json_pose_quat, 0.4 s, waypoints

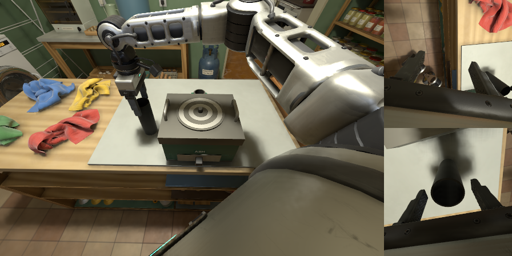R 513 -106 158, 1 0 -100, -82 58 -1, 80. L 407 241 289, 26 0 -97, 62 -77 16, 81. Base. Head -34 50. Camera 104 -43 471, 53 -36 -77, -56 -83 0
{"right": {"position": [0.513, -0.106, 0.158], "rotation": [0.002, -0.460, 0.888, -0.002], "gripper": 0.080}, "left": {"position": [0.407, 0.241, 0.289], "rotation": [0.044, 0.932, 0.339, 0.121], "gripper": 0.081}, "base": [0.000, 0.000, 0.000], "head": [-0.591, 0.871]}

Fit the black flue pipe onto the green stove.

{"right": {"position": [0.513, -0.106, 0.138]}, "head": [-0.590, 0.871]}
